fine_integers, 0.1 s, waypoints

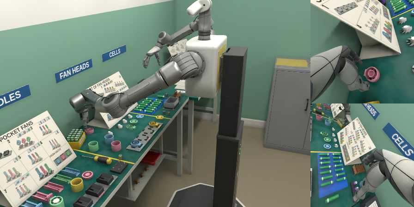R 572 -499 288, 0 0 -100, 71 71 0, 104, tips 9 -10 133, 25 112 135, 6 113 135, -11 113 131. L 765 155 61, 0 0 -100, -50 86 0, 41, tips 12 -11 134, 17 -91 136, 7 -47 80, -11 -44 71. Base. Camera -268 1404 863, 37 -84 -40, -92 -39 -4
57150,-49904,28771,-11996,-29007,-36,10370,876,-1000,13306,2486,11226,13491,649,11270,13534,-1133,11312,13133,76519,15468,6063,8205,-30288,-28,4148,1215,-1126,13381,1669,-9065,13561,658,-4723,8014,-1093,-4356,7110,0,0,0

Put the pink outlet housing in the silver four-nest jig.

57160,-49902,28769,-11849,-29054,-33,10370,877,-993,13308,2491,11221,13493,655,11266,13535,-1140,11305,13136,76327,15280,5450,8205,-30293,-47,4207,1190,-1078,13372,1667,-9063,13562,659,-4723,8023,-1091,-4352,7056,34,-81,6
